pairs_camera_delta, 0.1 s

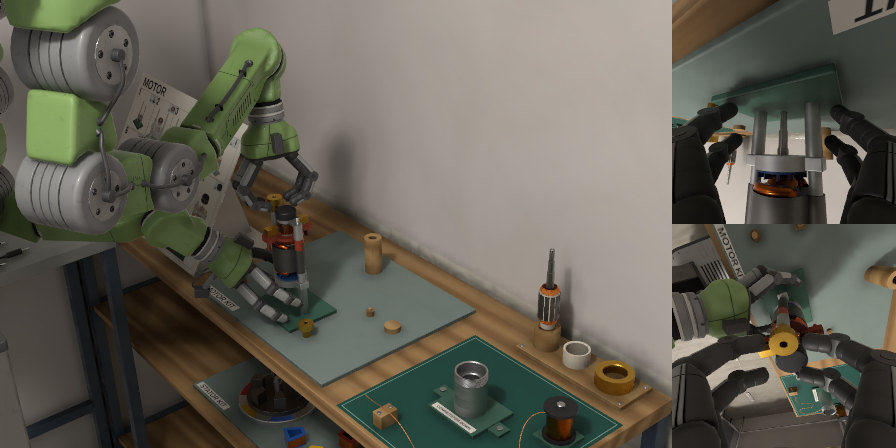R -96 -28 1636, 11 94 32, 93 -21 31, 32, tips 18 -24 131, 18 24 131, -18 23 130, -18 -23 130. L -87 119 1702, 77 50 38, -15 -45 88, 92, tips 18 54 147, 18 -54 146, -18 -54 147, -18 54 147. Base. Camera 927, -5 -89 -46

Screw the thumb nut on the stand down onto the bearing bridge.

R: position x=+6 y=-1 z=+3 rotation rx=-1.0 ry=-14.5 rz=-7.3 grip=-1 thumb thumb_x=+0 thumb_y=+0 thumb_z=+0 index index_x=+0 index_y=+0 index_z=+0 middle middle_x=+0 middle_y=+0 middle_z=+0 ring ring_x=+0 ring_y=+0 ring_z=+0 | L: position x=-3 y=+12 z=+8 rotation rx=+0.8 ry=-0.2 rz=+1.1 grip=-1 thumb thumb_x=+0 thumb_y=-1 thumb_z=+1 index index_x=+0 index_y=+1 index_z=+2 middle middle_x=+0 middle_y=-1 middle_z=+0 ring ring_x=+0 ring_y=+0 ring_z=+0 | base forward=+0 left=+0 turn_left=+0.0
